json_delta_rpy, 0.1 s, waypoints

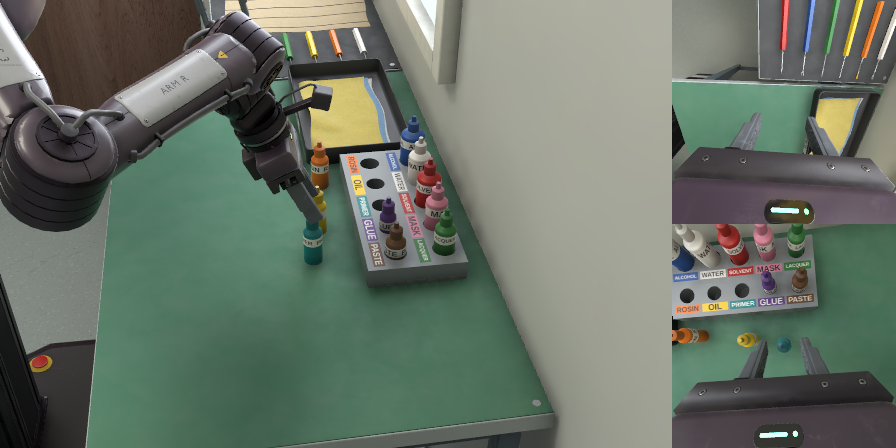R 468 -187 907, 42 0 -91, 0 -100 0, 45. L 372 332 950, 21 -1 -98, 98 0 21, 60. Base. Camera 383 -1126 1610, 10 78 -62, 99 -13 -1

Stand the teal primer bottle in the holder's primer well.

{"right": {"position": {"x": -3.9, "y": 1.1, "z": -5.6}, "rotation": {"roll": 0.0, "pitch": -0.2, "yaw": 0.4}}, "left": {"position": {"x": 0.2, "y": 0.0, "z": -0.1}}}
